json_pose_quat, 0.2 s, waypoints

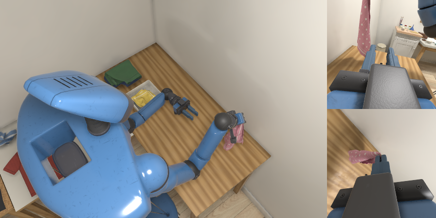R 624 -178 1179, 67 2 -74, 66 -49 58, 2. L 528 50 1019, 11 -99 7, -99 -11 0, 29. Base. Camera -26 -515 2378, 28 44 -85, 80 -60 -5
{"right": {"position": [0.624, -0.178, 1.179], "rotation": [0.173, 0.803, 0.477, 0.314], "gripper": 0.002}, "left": {"position": [0.528, 0.050, 1.019], "rotation": [0.487, 0.507, -0.457, 0.545], "gripper": 0.029}, "base": [0.000, 0.000, 0.000]}

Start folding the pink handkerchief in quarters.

{"right": {"position": [0.624, -0.179, 1.179], "rotation": [0.190, 0.763, 0.537, 0.305], "gripper": 0.005}, "left": {"position": [0.528, 0.051, 1.019]}}
